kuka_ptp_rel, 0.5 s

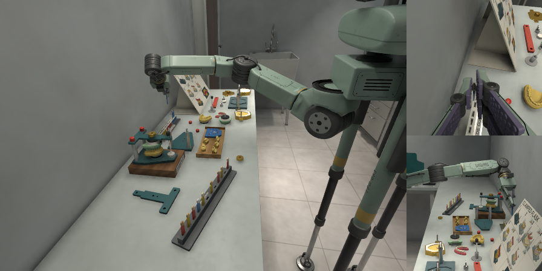R joints 39 108 -95 61 -120 97 91, 911 -258 194, 21 -72 -67, -96 -28 0, 6. Torso joints 593. Base. Camera 427 691 503, 26 -84 -48, -96 -27 -5

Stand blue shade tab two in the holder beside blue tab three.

PTP_REL {A1 -5.34, A2 -5.84, A3 -4.04, A4 -10.60, A5 -2.20, A6 0.89, A7 5.17}
GRIP(0.3)
